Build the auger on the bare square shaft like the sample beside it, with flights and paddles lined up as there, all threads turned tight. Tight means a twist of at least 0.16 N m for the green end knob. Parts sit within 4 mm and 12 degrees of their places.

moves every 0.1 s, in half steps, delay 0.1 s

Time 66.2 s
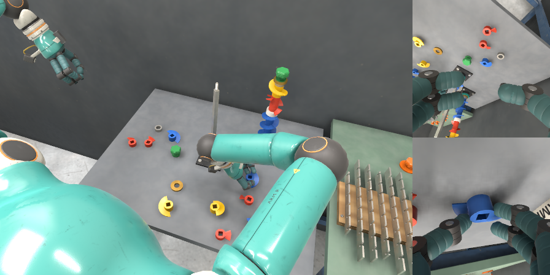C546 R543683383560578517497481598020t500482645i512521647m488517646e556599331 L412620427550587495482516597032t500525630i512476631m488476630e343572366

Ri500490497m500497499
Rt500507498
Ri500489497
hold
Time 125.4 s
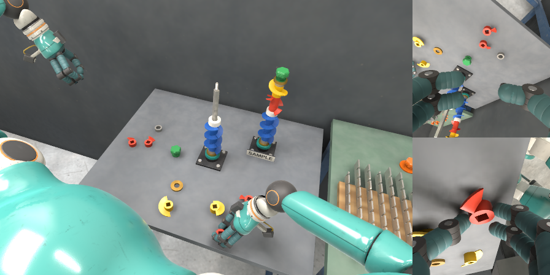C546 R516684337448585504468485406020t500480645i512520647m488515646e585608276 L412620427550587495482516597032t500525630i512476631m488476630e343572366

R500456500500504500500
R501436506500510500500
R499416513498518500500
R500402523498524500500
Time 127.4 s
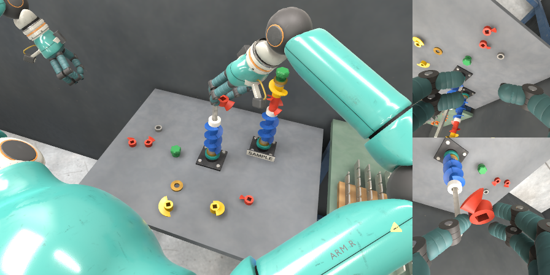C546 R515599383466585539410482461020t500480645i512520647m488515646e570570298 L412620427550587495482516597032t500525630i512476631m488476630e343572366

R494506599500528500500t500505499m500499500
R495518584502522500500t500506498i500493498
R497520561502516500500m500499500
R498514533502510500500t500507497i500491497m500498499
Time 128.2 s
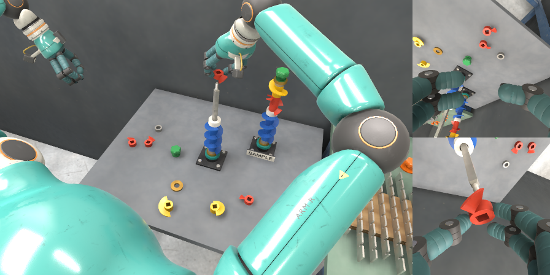C546 R513600408476585546403482483019t500481645i512520647m488514645e558569315 L412620427550587495483516597032t500525630i512476631m488476630e343572366

R498514500500502502500i500495499
R498528500e505504497
R500538500
R500538498
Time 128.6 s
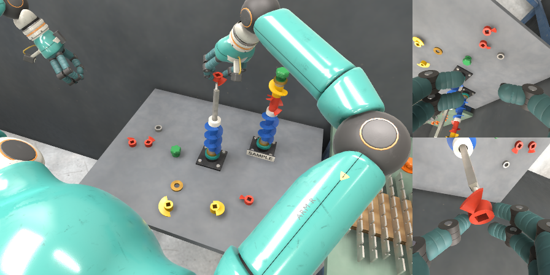C546 R513603408475585546403481483020t500480645i512520647m488515645e559570315 L412620427550587495482516597032t500525630i512476631m488476630e343572366

R500540498
R500540500
R500544500
R500554500
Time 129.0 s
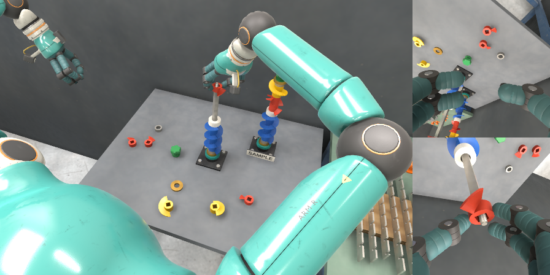C546 R513611407475585547403481483020t500480645i512520647m488515645e561573315 L412620427550587495482516597032t500525630i512476631m488476630e343572366

R500570500e511520501
R500582500
R500580500
R500572500
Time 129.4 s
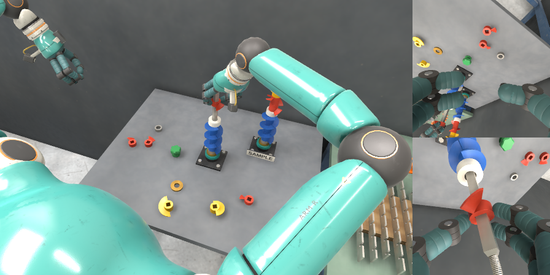C546 R513626407475585547403481483020t500480645i512520647m488515645e563578315 L412620427550586495482516597032t500525630i512476631m488476630e343572366

R500552500
R500532500i500496499
R500516500t500501500i500499500
Rt500499500i500501500m500501500
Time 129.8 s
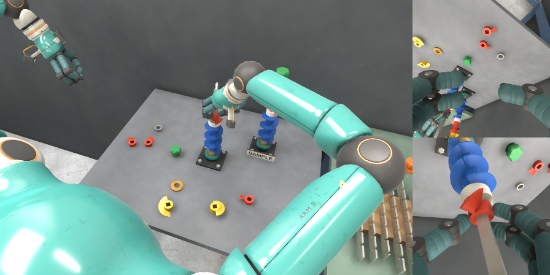C546 R513637407475585547403481483020t500480645i512520647m488515645e565583316 L412620427550587495482516597032t500525630i512476631m488476630e343572366

Rt500498500i500502500m500503500
Rt500496500i500503500m500504500
Rt500496500i500504500m500504500
Rm500506501
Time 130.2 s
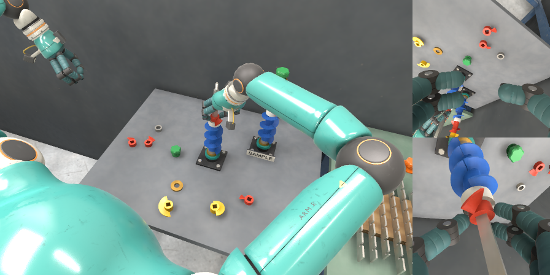C546 R513638407475585546403481483024t500478645i512522647m488517645e565583316 L412620427550587495482516597032t500525630i512476631m488476630e343572366

Ri500501499m500505501
Rm500504501
Rm500503500
Rm500502500
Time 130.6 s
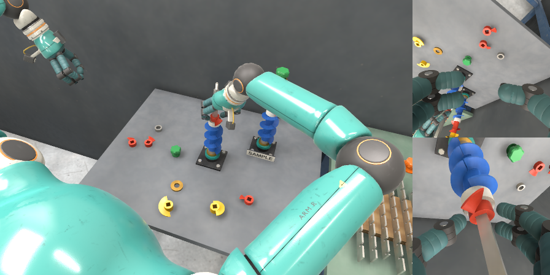C546 R513638407475585546403481483032t500475645i512524646m488523646e565583316 L412620427550587495482516597032t500525630i512476631m488476630e343572366

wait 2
R501490496e500490494
R501480487e501484489
R502470475e507478478
R503464462
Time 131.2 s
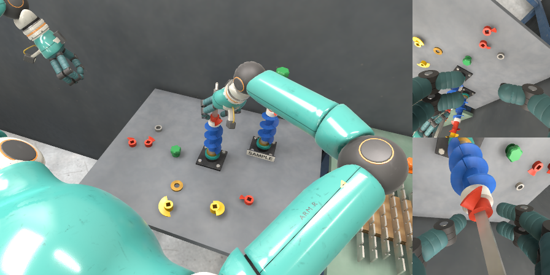C546 R513636406475585547403481483032t500475645i512524646m488524646e565582315 L412620427550587495483516597032t500525630i512476631m488476630e343572366

R506458441
R506454428
R504464433498502500500t500504499i500497499m500498499
R494478446t500500501i500501500m500501500
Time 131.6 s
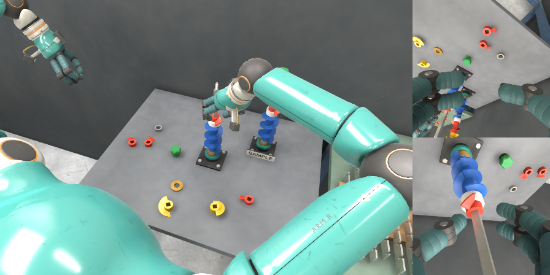C546 R514627395475585547403481483032t500475645i512524646m488524646e569577305 L412620427550586495483516597032t500525630i512476631m488476630e343572366

R472502462498504500500t500503500i500498500m500498500
R449524472500506500500t500499501i500500501m500500501e487482507
R428544483500510498500t500499500
R417556492500512498500
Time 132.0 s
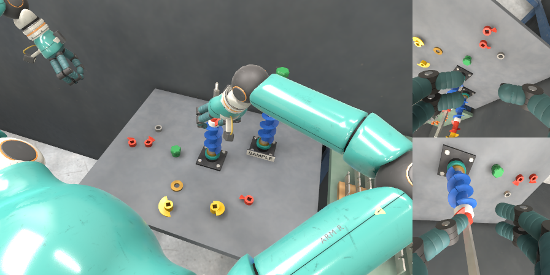C546 R506628385477585548403481487029t500477646i512523647m488523646e568572304 L412620427550587495482516597032t500525630i512476631m488476630e343572366

R412564504500512498500
R415566514500512500500
R422566526500512500500
R426568535500512500500
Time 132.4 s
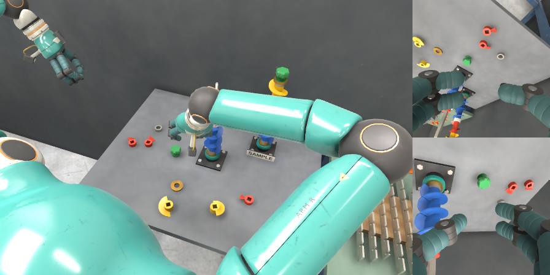C546 R490640387482585549402482495031t500476646i512523647m488524647e560573316 L412620427550587495482516597032t500525630i512476631m488476630e343572366

R431568546501512498500e425528579
R438566555501512498500e423532571
R444564564502512500500e424544565
R449564569500514500500e428554558
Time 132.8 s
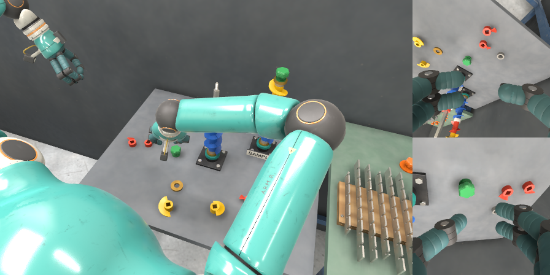C546 R476654397488585551401483504031t500476646i512523647m488524647e544579334 L412620427550587495482516597032t500525630i512476631m488476630e343572366

R453560574500514500500e424552550
R453556576502512500500
R449552575502510500500
R449548567501510498500
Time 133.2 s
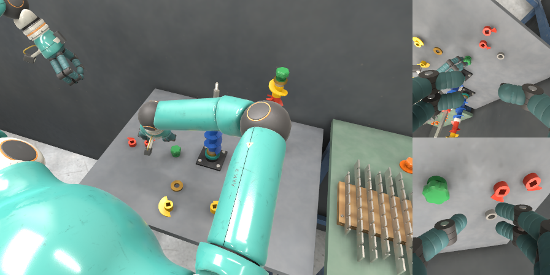C546 R465667412493585552402484513031t500476646i512523647m488524647e528590345 L412620427550587495482516597032t500525630i512476631m488476630e343572366

R457534550501508498500
R467522531502506500500
R483510515
hold
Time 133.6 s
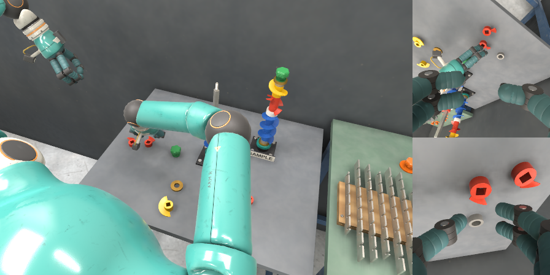C546 R455676424497585552403485519031t500476646i512523647m488524647e512601350 L412620427550587495482516597032t500525630i512476631m488476630e343572366

hold
hold
R500512500
R500528498
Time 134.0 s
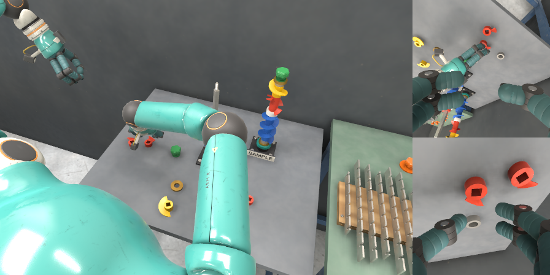C546 R455676424497585553403485519031t500476646i512523647m488524647e512601350 L412620427550587495482516597032t500525630i512476631m488476630e343572366

R500534498e494516501
R502532500e494514501
R500524500e496514501
R500518500e498512500
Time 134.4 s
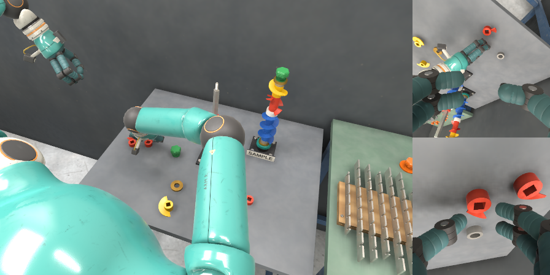C546 R455682424497585553403485519031t500476646i512523647m488524647e511604350 L412620427550587495482516597032t500525630i512476631m488476630e343572366

R500510500e498506500
hold
hold
Rt500505500i500495500m500495500
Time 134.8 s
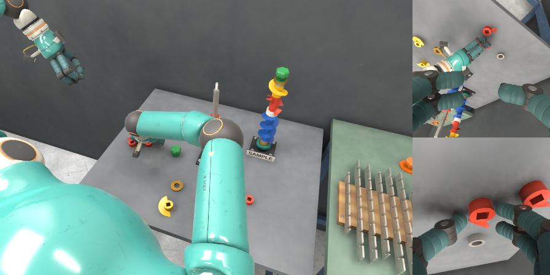C546 R455685424497585553403485519031t500476646i512523647m488523647e511606351 L412620427550587495482516597032t500525630i512476631m488476630e343572366

Ri500494500
Rt500505500i500494500m500494500
Rt500502499i500498499m500498499
Rt500505498i500496498m500497499
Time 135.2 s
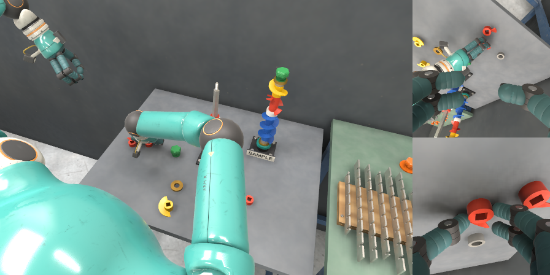C546 R455685424497585553403485519023t500479646i512520647m488518647e511606351 L412620427550587495482516597032t500525630i512476631m488476630e343572366

Rt500508497i500493497m500496498
hold
Rt500508498i500492498m500496499
Ri500491498
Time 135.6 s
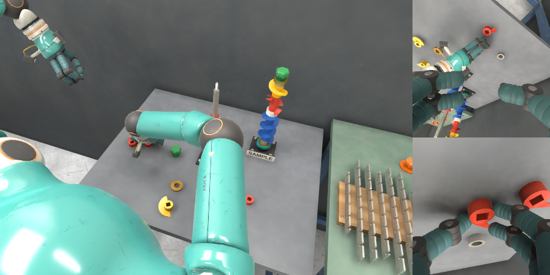C546 R455685424497585553403485519019t500481645i512520647m488515645e511606351 L412620427550587495483516597032t500525630i512476631m488476630e343572366

hold
Ri500489497m500498500
R500498500
R500488500
R500476500
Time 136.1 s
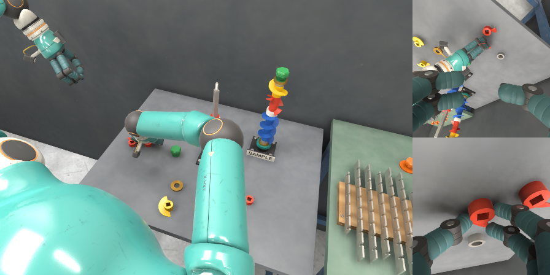C546 R455685424497585553403485519017t500482645i512521647m488512645e511606351 L412620427550587495482516597032t500525630i512476631m488476630e343572366

R500458500500502500500
R504440499500506500500
R510418498500512500500e509448494
R517402496498518500500e510432489
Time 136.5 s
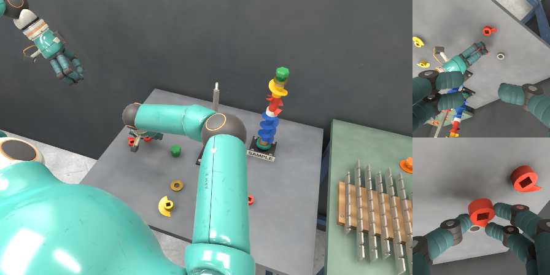C546 R456676424498585553403484521017t500482645i512521647m488511645e512601350 L412620427550587495483516597032t500525630i512476631m488476630e343572366

R525394494499522502500e509430487
R529394493499524502500
R533396492500524500500
R537396491500522500500
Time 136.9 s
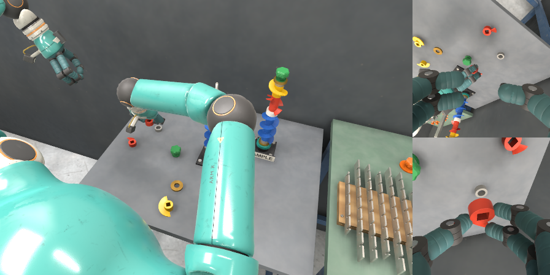C546 R461654422505585552408483536017t500482645i512521647m488511645e515587347 L412620427550587495482516597032t500525630i512476631m488476630e343571366

R541396490500522502500e516440475
R543398489499524502500e512442474
R545400489498524500500e510450475
R547400488500524500500e511452472
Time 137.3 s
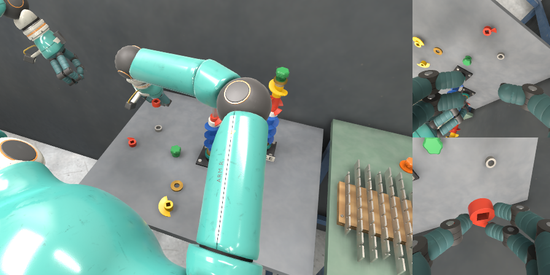C546 R469632420512585551416482551017t500482645i512521647m488511645e518574342 L412620427550587495483516597032t500525630i512476631m488476630e343572366

R550404487500522502500e513454472
R557404488500522502500e515454469
R564410486500522500500
R570418482500524500500
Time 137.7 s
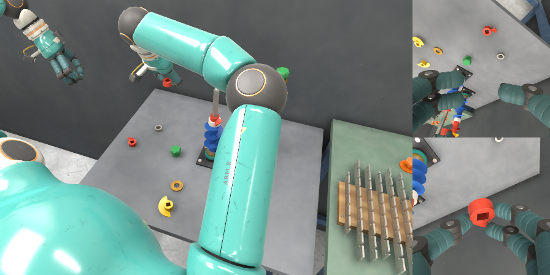C546 R481611416520585548426481564017t500482645i512521647m488511645e521564336 L412620427550586495483516597032t500525630i512476631m488476630e343572366

R579436480500524500500
R587456478500522502500
R591486477500520502500e554490470
R591510477500520500500e556496469
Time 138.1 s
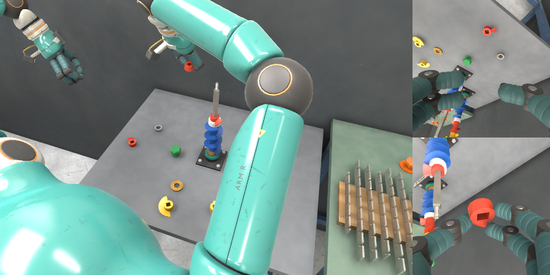C546 R497596412527586544438480576017t500482645i512521647m488511645e529559329 L412620427550586495482516597032t500525630i512476631m488476630e343572366

R574520481500516500500
R548518488500512500500
R523512494
R508504498
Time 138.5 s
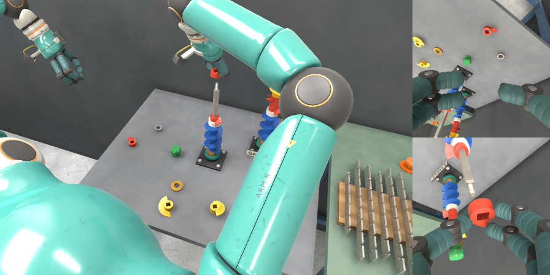C546 R514599407532586541448479583017t500482645i512521647m488511645e539559324 L412620427550587495482516597032t500525630i512476631m488476630e343572366

hold
hold
R496514501498500500500
R494530501
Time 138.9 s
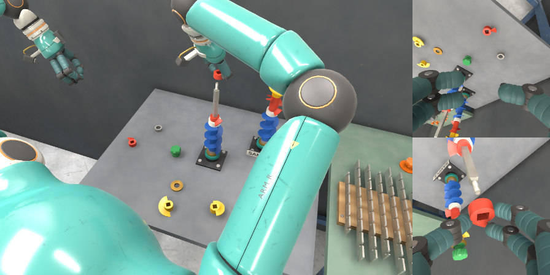C546 R514600407532586541448480583017t500482645i512521647m488511645e540559324 L412620427550587495483516597032t500525630i512476631m488476630e343572366

R496542501
R500544498
R500544498
R500546500i500488496e507512504
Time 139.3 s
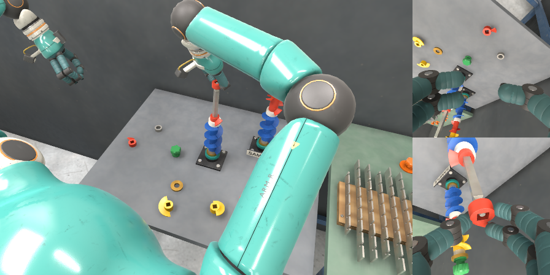C546 R513609407532586540448480583017t500482645i512521647m488511645e541562325 L412620427550587495483516597032t500525630i512476631m488476630e343572366

R500558500e508516506
R500572500e511524510
R502582500e512530514
R500582500
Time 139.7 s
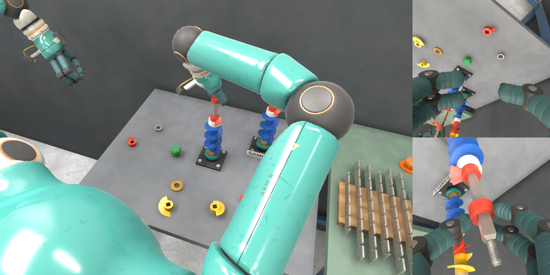C546 R513622407532586540448480583017t500482645i512520647m488511645e543566327 L412620427550587495483516597032t500525630i512476631m488476630e343572366

R500564498
R500542498t500505499i500491498
R500520500t500502499i500497499
Rt500499500i500501500m500501500
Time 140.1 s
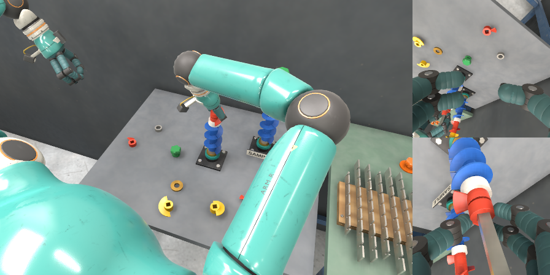C546 R513634407532586540448480583017t500482645i512521647m488511645e545572329 L412620427550587495482516597032t500525630i512476631m488476630e343572366

Rt500498500i500502500m500502500
Rt500496500i500503500m500504500
R502500500500502500500t500495500i500504499m500505500
Rt500494500m500509501
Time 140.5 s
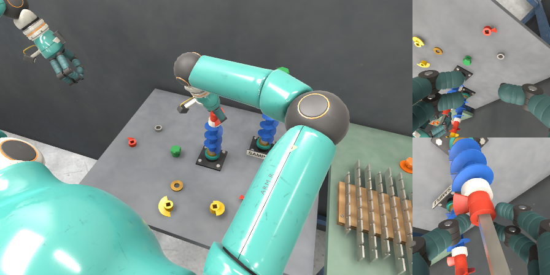C546 R513635407532586540448480583022t500479645i512524647m488514645e545572330 L412620427550587495482516597032t500525630i512476631m488476630e343572366

Rt500494500i500500499m500508501
Rt500495500i500499500m500507501
Rm500504501
Rt500500501
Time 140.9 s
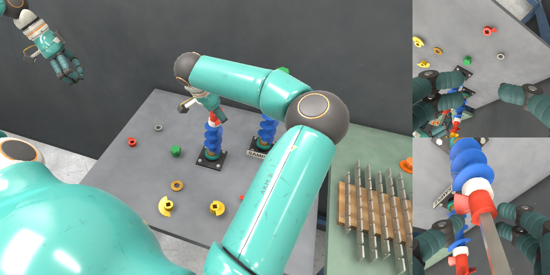C546 R513635407532586540449480584034t500473645i512525647m488522646e545572330 L412620427550587495482516597032t500525630i512476631m488476630e343572366

Rt500502500
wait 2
R495492497
R488480495
R477470489
R464464482m500501500
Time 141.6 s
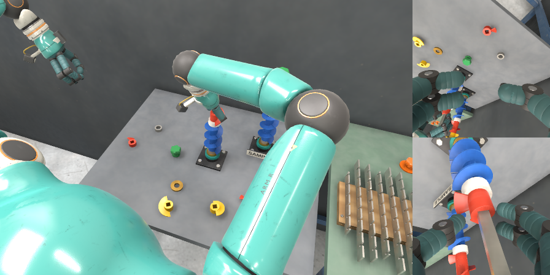C546 R512632406532586540449480583033t500474645i512525647m488524646e544571329 L412620427550587495483516597032t500525630i512476631m488476630e343572366

R447456472e472468497
R436454467e464462497
R437464471500498500500t500503499i500497499m500497499
R448482480500496500500t500501500i500499500m500499500
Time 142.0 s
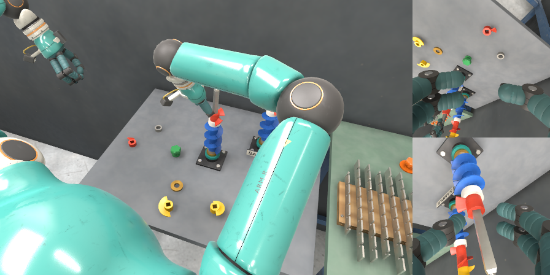C546 R500622400532586541448480583033t500474645i512524647m488524646e537563329 L412620427550587495482516597032t500525630i512476631m488476630e343572366

R449510494498488500500t500502500i500498500m500498500
R444534508500482500500t500505499i500496499m500497499
R437558520500478498500t500500501i500501500m500500501
R433572528500474498500i500501501m500501501e460536537
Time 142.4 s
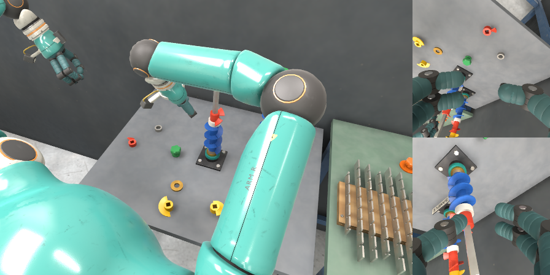C546 R490625400529586543442480579028t500477645i512522646m488522646e533565332 L412620427550587495482516597032t500525630i512476631m488476630e343572366

R434580531500470498500i500502501e460540537
R436580531500470498500t500499500
R438580530500472500500
R438582530502472500500
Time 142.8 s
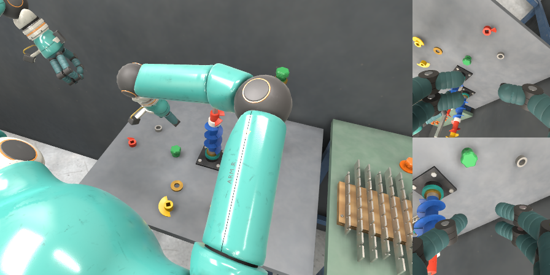C546 R476641407521586547427482566030t500476646i512523647m488523647e524573340 L412620427550587495482516597032t500525630i512476631m488476630e343572366

R438578530501470498500
R436578531501470498500e455552524
R432576532502470500500
R430572532502472500500
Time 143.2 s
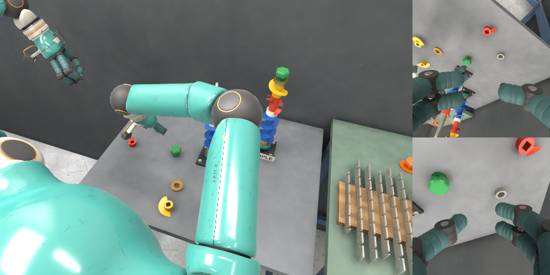C546 R462658414512585551414483549030t500476646i512523647m488523647e515586347 L412620427550587495482516597032t500525630i512476631m488476630e343572366

R426564533502472500500
R427554531502474500500
R442538525502480500500
R459524517502486500500
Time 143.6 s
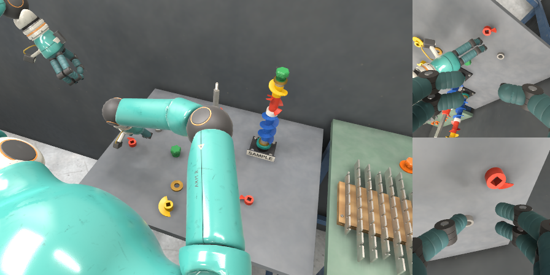C546 R446672421502585553406484530030t500476646i512523647m488523647e503599350 L412620427550587495482516597032t500525630i512476631m488476630e343572366

R479512507500492500500e481508499
hold
R500498502
hold
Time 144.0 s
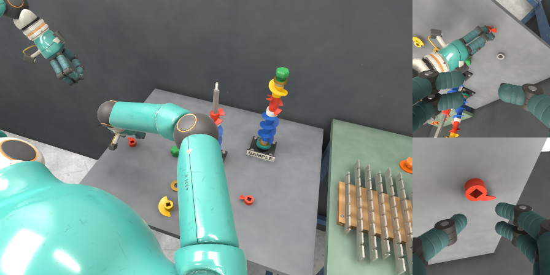C546 R441675423499585553404484523030t500476646i512523647m488523647e498602350 L412620427550587495483516597032t500525630i512476631m488476630e343572366

hold
R500516502
R503530503
R500536502
R500532500
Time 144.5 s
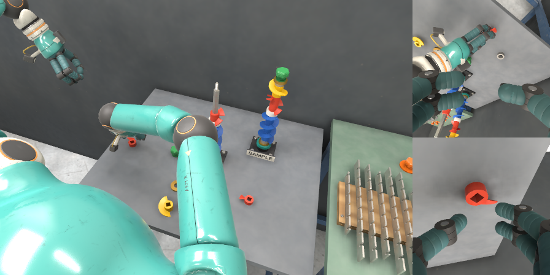C546 R441679424499585553404484524030t500476646i512523647m488523647e497605351 L412620427550587495482516597032t500525630i512476631m488476630e343572366

R500526498
R500516500
R500510500
hold
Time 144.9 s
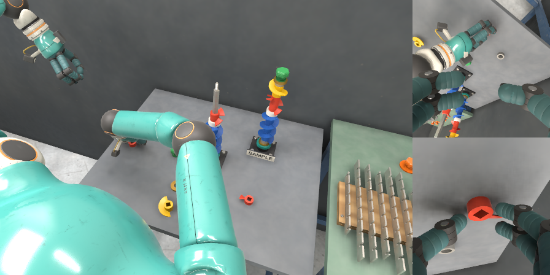C546 R441684424499585553404484524030t500476646i512523647m488523647e497608351 L412620427550587495482516597032t500525630i512476631m488476630e343572366

hold
Rt500504500i500495500m500495500
Rt500505500i500494500
Rt500505500i500494500m500494500
Rt500501499i500498499m500499499
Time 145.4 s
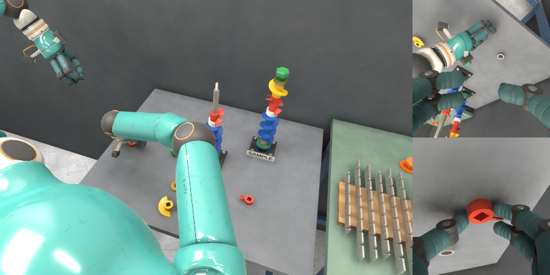C546 R441685424499585553404484524024t500479646i512520647m488520647e497609351 L412620427550587495482516597032t500525630i512476631m488476630e343572366

Rt500504498i500496498m500498498
Rt500507497i500494497m500496498
Rt500508498i500493498m500495499
Rt500507498
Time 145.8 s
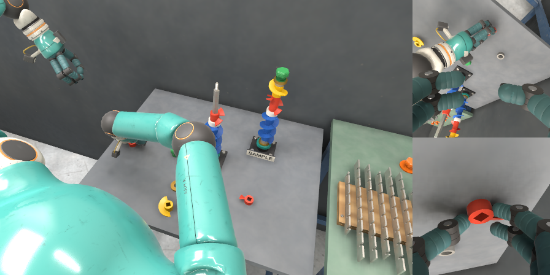C546 R441685424499585553404484524021t500480645i512520646m488516645e497609351 L412620427550587495482516597032t500525630i512476631m488476630e343572366

Ri500492498
Rt500506498i500490497m500498499
hold
R500498500m500499500
R500490500
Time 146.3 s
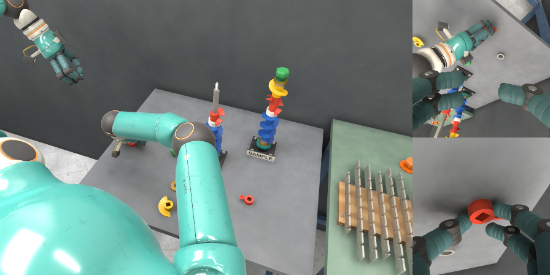C546 R441685424499585553404484524017t500481645i512520647m488512644e497609351 L412620427550587495482516597032t500525630i512476631m488476630e343572366

R500476500
R502460500
R504444499e508460500
R511424495e518442497
